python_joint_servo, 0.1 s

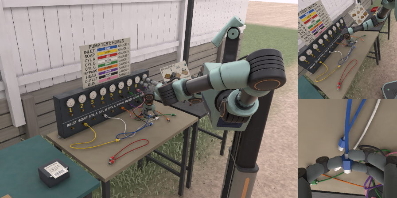R joints -1 42 97 24 -97 16, 408 -519 75, -3 -31 -95, 97 -22 4, 10, tips 0 -16 130, 12 9 130, -12 14 131. L joints 2 137 135 36 50 133, 353 99 553, 4 -94 -34, -91 11 -40, 126, tips 0 102 126, 12 -103 129, -12 -103 129. Torso joints 828. Base. Camera 416 1132 981, 0 -91 -42, -100 -1 3
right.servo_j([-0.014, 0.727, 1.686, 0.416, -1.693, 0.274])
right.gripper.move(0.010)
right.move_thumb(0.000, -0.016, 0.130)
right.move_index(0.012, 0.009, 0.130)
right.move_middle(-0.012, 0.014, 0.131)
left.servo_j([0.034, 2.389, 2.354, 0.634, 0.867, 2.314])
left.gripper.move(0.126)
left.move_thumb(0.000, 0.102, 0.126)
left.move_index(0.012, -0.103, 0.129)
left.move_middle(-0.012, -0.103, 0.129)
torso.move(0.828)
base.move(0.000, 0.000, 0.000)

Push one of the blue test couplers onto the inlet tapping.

right.servo_j([0.047, 0.667, 1.689, 0.371, -1.683, 0.003])
right.gripper.move(0.000)
right.move_thumb(0.000, -0.002, 0.122)
right.move_index(0.012, 0.000, 0.124)
right.move_middle(-0.012, 0.000, 0.124)
left.servo_j([0.034, 2.388, 2.354, 0.633, 0.866, 2.316])
left.move_thumb(0.000, 0.102, 0.125)
left.move_index(0.012, -0.103, 0.128)
left.move_middle(-0.012, -0.103, 0.128)
